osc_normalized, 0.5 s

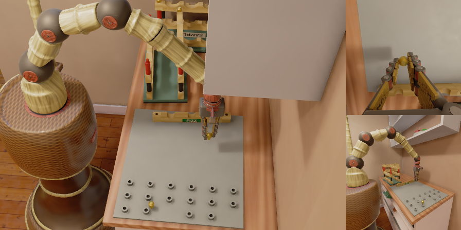R 689 21 111, 0 -1 -100, -98 -21 0, 20. Base. Camera 780 -1079 1484, -14 64 -76, 98 21 -1

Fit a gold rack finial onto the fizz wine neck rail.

[0.209, 0.695, 0.007, 0.000, 0.000, 0.000, 0.99, 0.000, 0.000, 0.000]
